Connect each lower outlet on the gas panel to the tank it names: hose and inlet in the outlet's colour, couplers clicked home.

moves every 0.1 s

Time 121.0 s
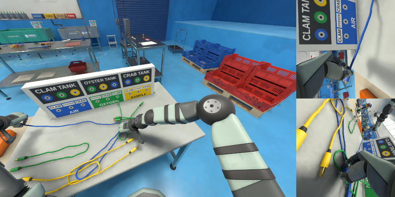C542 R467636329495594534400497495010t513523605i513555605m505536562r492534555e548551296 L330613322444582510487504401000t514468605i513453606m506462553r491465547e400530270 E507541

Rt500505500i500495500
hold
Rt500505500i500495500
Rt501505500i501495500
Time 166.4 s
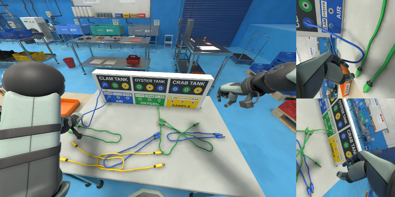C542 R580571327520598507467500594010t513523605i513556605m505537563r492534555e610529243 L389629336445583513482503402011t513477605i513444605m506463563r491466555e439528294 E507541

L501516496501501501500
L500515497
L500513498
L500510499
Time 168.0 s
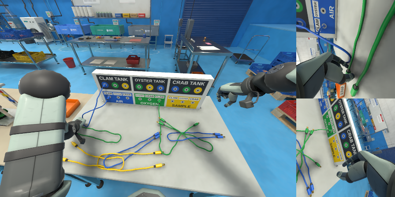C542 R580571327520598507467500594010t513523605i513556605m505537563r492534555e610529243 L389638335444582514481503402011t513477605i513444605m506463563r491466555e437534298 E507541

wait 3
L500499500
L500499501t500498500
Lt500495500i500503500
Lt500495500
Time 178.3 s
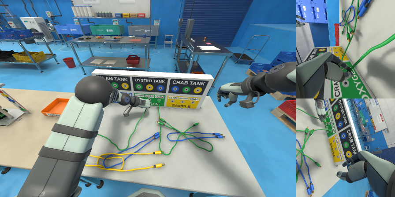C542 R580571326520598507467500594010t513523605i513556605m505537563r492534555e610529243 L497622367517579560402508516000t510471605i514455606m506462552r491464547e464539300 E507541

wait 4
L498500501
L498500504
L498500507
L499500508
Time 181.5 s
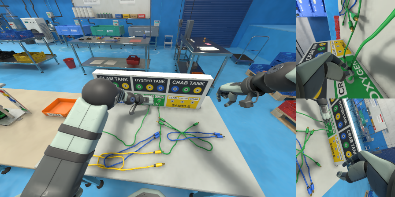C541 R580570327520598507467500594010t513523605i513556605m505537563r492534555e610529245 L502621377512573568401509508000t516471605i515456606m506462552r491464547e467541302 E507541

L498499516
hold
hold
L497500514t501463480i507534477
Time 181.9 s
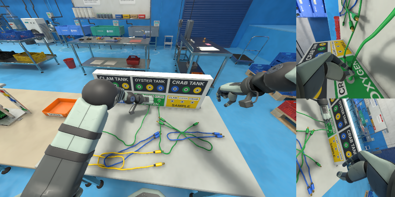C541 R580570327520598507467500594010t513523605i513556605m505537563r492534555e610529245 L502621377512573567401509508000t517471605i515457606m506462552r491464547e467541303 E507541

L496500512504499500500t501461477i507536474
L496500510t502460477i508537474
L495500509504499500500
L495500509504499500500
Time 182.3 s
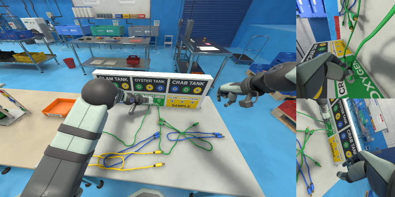C541 R580570327520598507467500594010t513523605i513556605m505537563r492534555e610529244 L501621376512571569401509508000t516470605i514456606m506462552r491464547e467541301 E507541

L495499511i508538473
L496499514
L496499516
L495499518503498500500
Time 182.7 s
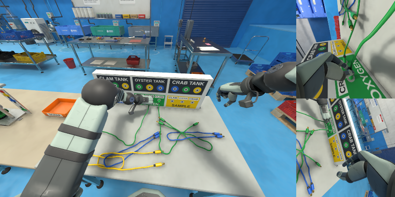C541 R580570327520598507467500594010t513523605i513556605m505537563r492534555e610529245 L501620378512571570401509508000t516471605i515456606m506462552r491464547e467541302 E507541

L496500518
hold
hold
hold
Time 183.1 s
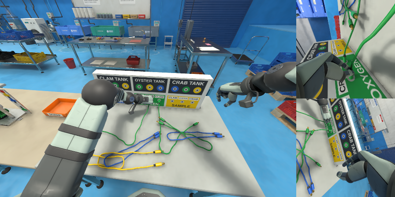C541 R580570327520598507467500594010t513523605i513556605m505537563r492534555e610529245 L501620378512571569401509508000t516471605i515457606m506462552r491464547e466542303 E507541

L497501508t502461477
L497501502t501470485i505528483m500501503r500501502
L498502501t498490496i501506496m500501505r500502505
Lt497504499i498490499m500501508
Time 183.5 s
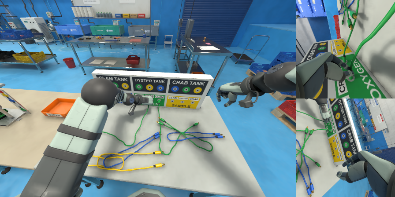C542 R580571327520598507467500594010t513523605i513556605m505537563r492534555e610529243 L501621376511570571401509507000t515472605i514455605m506463556r492465550e467540300 E507541

Lt497506499i498488499m499499506r500502506
L498499501t497507500i498487500m500500505r500501505
L499496500t497506500i498490500
L499492498500499500500t499502500i499498500
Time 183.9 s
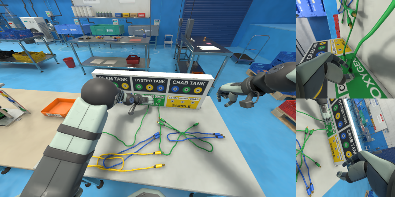C542 R580571326520598507467500594010t513523605i513556605m505537563r492534555e610529242 L500620376511570571401508507014t512478604i512442605m506463562r492467555e467540299 E507541

L499487497500496500500t500499500i500502500e499489494
L498483496499493500500e497482490
L496480493499488500500t501499500e499476484
L494481488498484501500e502472478
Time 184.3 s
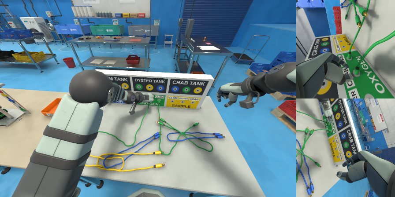C542 R580571326520598507467500594010t513523605i513556605m505537563r492534555e610529242 L499613375501571571401508493011t512477604i512444605m506463562r492466556e467532295 E507541

L491485482497480501500e502471474
L487489477497477500500e500473474
L484495473497476500500e499476475
L482499471497476501500e498481479
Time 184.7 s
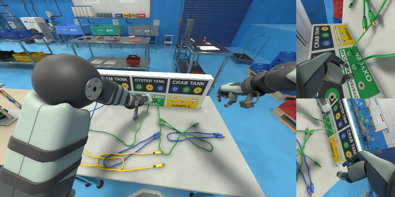C542 R580571327520598507467500594010t513523605i513556605m505537563r492534555e610529243 L494610365478574564408507461011t513477604i512444605m506463562r492466556e467520284 E507541

L481501470497476501500e499485482
L481501470498476500500e501490485
L482502472498477500500e502494490
L483503474498478500500e502498495
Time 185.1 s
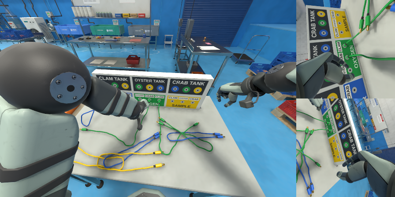C542 R580571327520598507467500594010t513523605i513556605m505537563r492534555e610529243 L486610352459576550426504433011t513477604i512444605m506463562r492466556e467515277 E507541

L485502478498481500500e501500500
L487502483499485500500e501501502
L491502489499490500500e503502502
L495502493499494500500
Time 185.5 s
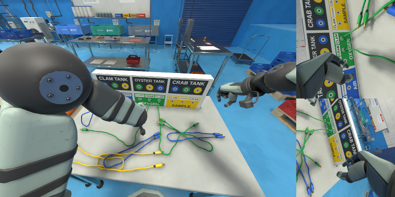C542 R580571327520598507467500594010t513523605i513556605m505537563r492534555e610529243 L482612345451577540440503420011t513477604i512444605m506463562r492466556e467515277 E507541

hold
hold
hold
hold
B500497500
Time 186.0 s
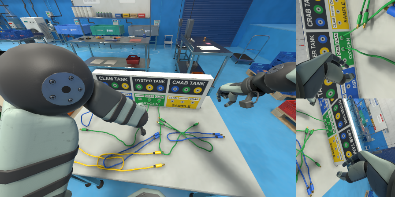C542 R580571327520598507467500594010t513523605i513556605m505537563r492534555e610529243 L482612345450577539441503419011t513477604i512444605m506463562r492466556e468515276 E507541

B500488500
B500475500
B500462501
B500452501
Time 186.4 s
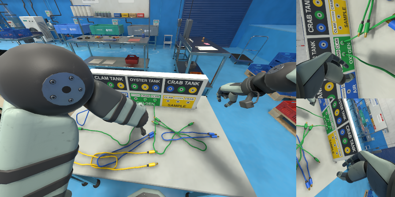C542 R581570327520598507467500594010t513523605i513556605m505537563r492534555e609529243 L483612345451578539441503419011t513477604i512444605m506463562r492466556e467515277 E507541

B500446500
B500445500
B500447501
B500453501
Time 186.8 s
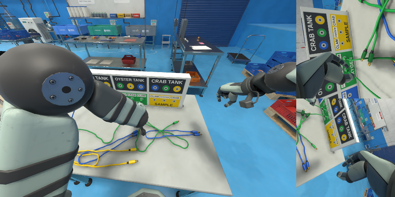C542 R580571327519598507467500594010t513523605i513556605m505537563r492534555e606529243 L482612345450577539441503419011t513477604i512444605m506463562r492466556e465515277 E507541

B500461500
B500473500
B500486500
hold
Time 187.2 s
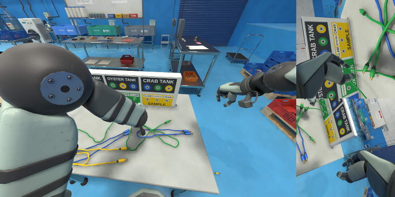C542 R579571327519598507467500594010t513523605i513556605m505537563r492534555e608529243 L481612345450577539441503419011t513477604i512444605m506463562r492466556e466515277 E507541

hold
hold
hold
hold
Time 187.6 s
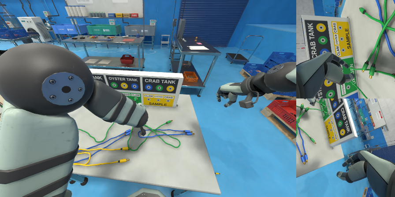C542 R580571327520598507467500594010t513523605i513556605m505537563r492534555e610529243 L482612345450578539441503419011t513477604i512444605m506463562r492466556e468515276 E507541

hold
L498499499
hold
hold
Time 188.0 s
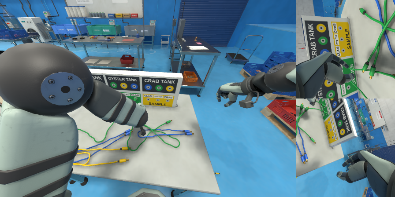C542 R580571327520598507467500594010t513523605i513556605m505537563r492534555e610529243 L482612345450577539441503419011t513477604i512444605m506463562r492466556e468515276 E507541

hold
hold
L500501500
L500503501
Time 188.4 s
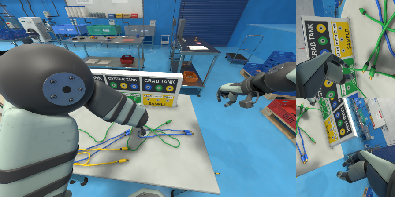C542 R580571327520598507467500594010t513523605i513556605m505537563r492534555e610529243 L482612345450577539441503419011t513477604i512444605m506463562r492466556e468515277 E507541

L500505501
L500508501
L500511501e499509513
L500511501e496510516
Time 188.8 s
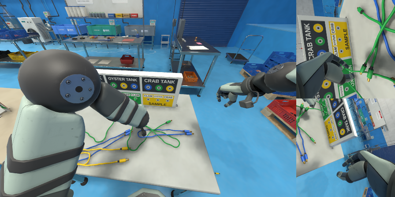C542 R580571327520598507467500594010t513523605i513556605m505537563r492534555e610529243 L482616346450577539441503419011t513477604i512444605m506463562r492466556e469518280 E507541

L500511501e497510514
L499509500
L499506499
hold
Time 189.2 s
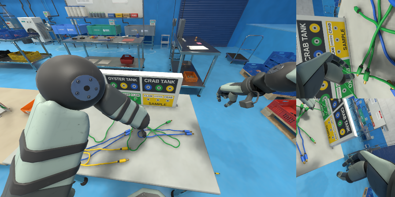C542 R580571327520598507467500594010t513523605i513556605m505537563r492534555e610529243 L482619346450577539441503419011t513477604i512444605m506463562r492466556e468521283 E507541

L499500499
hold
hold
L500503500501500500500t500502500i500498500
L500506500502500501500
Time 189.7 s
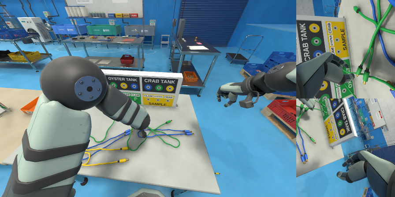C542 R580571327520598507467500594010t513523605i513556605m505537563r492534555e610529243 L483620347450577540441504419012t513478604i513443605m506463562r492466556e469521284 E507541

L501512501502500502500t500502500e507514511
L502516501502499503500e505519518
L502518501502499502500e502521520
L501516501e500520518
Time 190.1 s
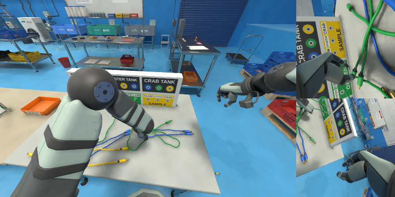C542 R580571327520598507467500594010t513523605i513556605m505537563r492534555e610529243 L483627347447574541442504419014t512479604i513442605m506463562r492466556e471528290 E507541

L499514500501500501500e500516513
L499510499
L500506498500500500500
L499503499
